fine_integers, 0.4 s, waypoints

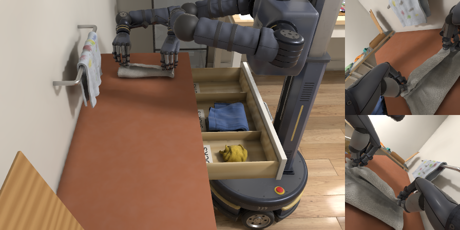R 650 -51 810, -4 48 -87, -8 87 48, 0, tips 15 38 125, 22 54 127, 7 53 127, -12 47 122, -28 49 109. L 476 -28 806, 6 11 -99, -24 -96 -12, 0, tips 13 -40 125, 22 -53 127, 1 -51 126, -13 -47 122, -28 -49 109. Base. Camera 406 1213 1550, 2 -77 -63, -100 -3 0
64973,-5139,81005,1324,-30223,-7819,0,1525,3831,12521,2174,5371,12658,665,5258,12700,-1250,4743,12184,-2786,4921,10921,47639,-2758,80649,-29981,3673,-621,0,1309,-4041,12458,2187,-5316,12650,123,-5129,12600,-1283,-4714,12181,-2792,-4920,10930,0,0,0

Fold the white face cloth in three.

65137,-5990,80039,1292,-29771,-9149,0,2132,8265,9963,1841,2695,11315,485,3742,11853,-1243,4786,12169,-2781,4943,10919,47499,-4466,79996,-29744,3478,-1249,0,2102,-8314,9966,1808,-2581,11238,529,-3828,11896,-1282,-4705,12180,-2783,-4916,10930,-8,0,3
